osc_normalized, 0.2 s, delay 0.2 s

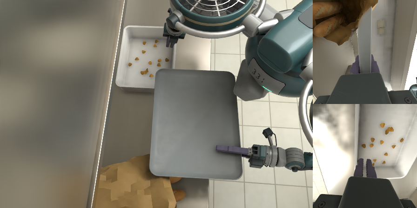R 166 -397 1027, 1 -23 -97, 70 -70 17, 7. L 348 55 1099, 65 -76 -4, 2 -4 100, 18. Camera 620 149 2055, -21 -34 -92, -76 64 -6

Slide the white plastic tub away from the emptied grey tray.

[-0.021, 0.066, -0.050, 0.057, -0.015, 0.000, 0.79, 0.000, 0.000, 0.000, 0.000, 0.000, 0.000, 0.71]
